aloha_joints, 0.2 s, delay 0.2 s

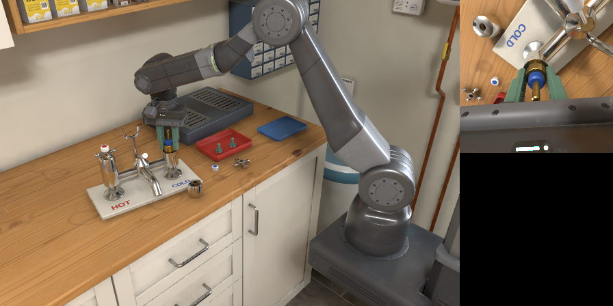R joints -28 44 66 0 70 -98, 605 221 117, 0 0 -100, 81 59 0, 29. Torso joints 484. Camera -264 785 708, 63 -58 -52, -68 -73 -2
[-0.496, 0.764, 1.150, 0.001, 1.229, -1.706, 0.26, 0.484]

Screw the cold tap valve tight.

[-0.494, 0.764, 1.148, 0.004, 1.230, -0.843, 0.00, 0.484]
